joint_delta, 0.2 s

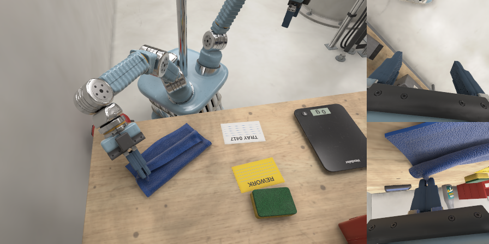R joints 32 13 -47 45 48 79 -57, 382 -712 958, 75 -19 -63, 25 97 0, 4. L joints -23 11 2 63 -20 113 18, 425 202 947, 0 0 -100, 0 100 0, 94. Torso joints 252. Camera 593 -801 1477, -35 44 -83, 80 60 -3

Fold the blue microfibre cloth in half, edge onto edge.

R501502498498495505502496 L500500500500500500500500
